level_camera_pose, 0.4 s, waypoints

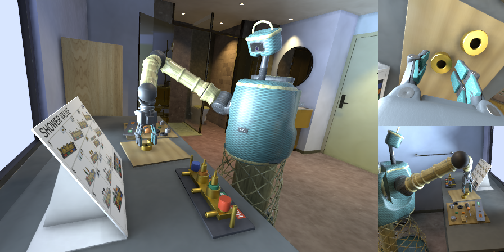R -176 314 851, 1 100 0, 84 -1 54, 62. Base. Camera 364, 2 25 97, 100 -9 0
R456579463501600500584499554062 B500500500

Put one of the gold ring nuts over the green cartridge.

R456581463
